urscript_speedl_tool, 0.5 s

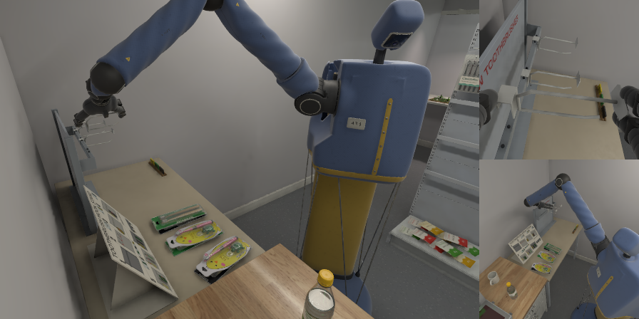R -543 304 1009, -45 57 69, 77 -15 62, 136, tips 0 -81 178, 15 79 179, -15 76 179. Base. Camera 1582, 1 43 90, 100 -2 0

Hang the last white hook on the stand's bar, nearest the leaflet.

speedl(in_tool([-0.095, -0.019, 0.035, 0.00, 0.02, 0.00]), a=5)
rq_move(53)
set_thumb([0.000, 0.000, 0.000])
set_index([0.000, 0.000, 0.000])
set_middle([0.000, 0.000, 0.000])
set_base([0.000, 0.000, 0.000])
